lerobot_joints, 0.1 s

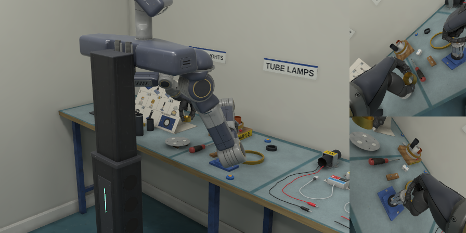R joints 24 29 -62 93 18 -68 13, 494 -9 127, 2 1 -100, 86 51 2, 0, tips 17 40 105, 19 51 106, 6 43 73, -10 41 65, -21 39 59. L joints 66 67 -101 118 35 -68 55, 452 199 200, 1 0 -100, -100 7 -1, 32, tips 16 -22 124, 24 -69 126, 6 -69 125, -10 -43 56, -22 -42 51. Torso joints 681. Base. Camera -964 -1192 858, 66 69 -31, 72 -69 0
{"right_j1.pos": 24.1, "right_j2.pos": 28.8, "right_j3.pos": -62.4, "right_j4.pos": 92.9, "right_j5.pos": 18.3, "right_j6.pos": -68.1, "right_j7.pos": 12.6, "right_grip.pos": 0, "right_thumb_x.pos": 17.3, "right_thumb_y.pos": 40.1, "right_thumb_z.pos": 104.9, "right_index_x.pos": 19.5, "right_index_y.pos": 50.7, "right_index_z.pos": 106.0, "right_middle_x.pos": 6.4, "right_middle_y.pos": 43.4, "right_middle_z.pos": 73.2, "right_ring_x.pos": -9.7, "right_ring_y.pos": 40.5, "right_ring_z.pos": 64.9, "right_little_x.pos": -21.1, "right_little_y.pos": 39.4, "right_little_z.pos": 58.6, "left_j1.pos": 66.4, "left_j2.pos": 67.2, "left_j3.pos": -100.6, "left_j4.pos": 117.8, "left_j5.pos": 35.5, "left_j6.pos": -68.1, "left_j7.pos": 54.7, "left_grip.pos": 33, "left_thumb_x.pos": 15.8, "left_thumb_y.pos": -22.4, "left_thumb_z.pos": 124.1, "left_index_x.pos": 24.0, "left_index_y.pos": -69.5, "left_index_z.pos": 125.6, "left_middle_x.pos": 5.8, "left_middle_y.pos": -69.4, "left_middle_z.pos": 125.2, "left_ring_x.pos": -10.2, "left_ring_y.pos": -42.7, "left_ring_z.pos": 55.6, "left_little_x.pos": -21.9, "left_little_y.pos": -41.8, "left_little_z.pos": 50.9, "t1.pos": 681.4, "forward.pos": 0.0, "left.pos": 0.0, "turn_left.pos": 0.0}

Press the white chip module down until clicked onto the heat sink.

{"right_j1.pos": 24.0, "right_j2.pos": 28.3, "right_j3.pos": -62.7, "right_j4.pos": 91.5, "right_j5.pos": 18.1, "right_j6.pos": -67.3, "right_j7.pos": 12.4, "right_grip.pos": 0, "right_thumb_x.pos": 19.3, "right_thumb_y.pos": 49.6, "right_thumb_z.pos": 100.2, "right_index_x.pos": 21.3, "right_index_y.pos": 41.3, "right_index_z.pos": 101.3, "right_middle_x.pos": 6.4, "right_middle_y.pos": 43.4, "right_middle_z.pos": 69.5, "right_ring_x.pos": -9.7, "right_ring_y.pos": 40.5, "right_ring_z.pos": 61.2, "right_little_x.pos": -20.1, "right_little_y.pos": 39.3, "right_little_z.pos": 56.2, "left_j1.pos": 66.2, "left_j2.pos": 67.3, "left_j3.pos": -100.4, "left_j4.pos": 117.6, "left_j5.pos": 35.8, "left_j6.pos": -68.1, "left_j7.pos": 54.6, "left_grip.pos": 18, "left_thumb_x.pos": 16.8, "left_thumb_y.pos": -44.1, "left_thumb_z.pos": 118.1, "left_index_x.pos": 22.0, "left_index_y.pos": -58.4, "left_index_z.pos": 122.2, "left_middle_x.pos": 6.4, "left_middle_y.pos": -59.4, "left_middle_z.pos": 122.2, "left_ring_x.pos": -10.4, "left_ring_y.pos": -43.0, "left_ring_z.pos": 55.2, "left_little_x.pos": -21.5, "left_little_y.pos": -41.8, "left_little_z.pos": 50.9, "t1.pos": 680.7, "forward.pos": 0.0, "left.pos": -0.1, "turn_left.pos": 0.0}
